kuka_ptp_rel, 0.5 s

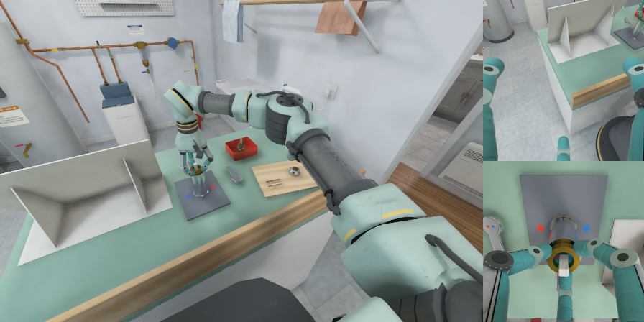R joints 97 15 -97 62 -116 108 129, 614 -98 131, 0 0 -100, 44 90 0, 32, tips 0 -24 146, 23 8 146, -19 14 146. L joints 154 26 74 124 -65 -134 4, 212 502 330, 82 -26 -51, -4 -92 40, 142, tips 0 82 147, 71 -41 147, -71 -41 147. Torso joints 369. Base. Head -25 39. Camera 104 -34 555, 71 -33 -63, -42 -91 0

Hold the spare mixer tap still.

R: PTP_REL {A1 -0.10, A2 -0.16, A3 0.13, A4 -0.59, A5 0.12, A6 0.35, A7 1.28}
R: GRIP(17.1)
R: SET_index({index_x -1.2, index_y 2.6, index_z -0.4})
R: SET_middle({middle_x -1.5, middle_y -3.1, middle_z -0.2})
